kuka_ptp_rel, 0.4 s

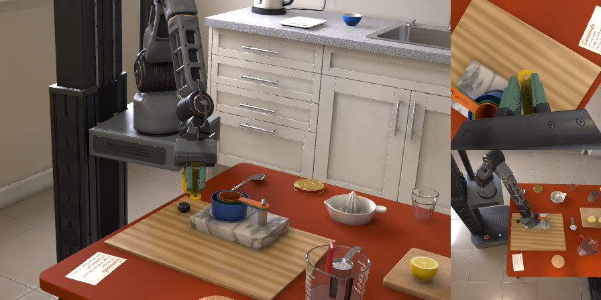R joints 49 24 122 -105 8 -68, 355 -386 140, 27 -53 -81, -86 -51 5, 18. Torso joints 469. Base. Camera 997 -1848 818, -34 87 -35, 93 38 4

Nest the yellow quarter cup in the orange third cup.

PTP_REL {A1 -3.38, A2 -2.24, A3 -1.98, A4 13.26, A5 -14.32, A6 -27.52}
GRIP(12.4)
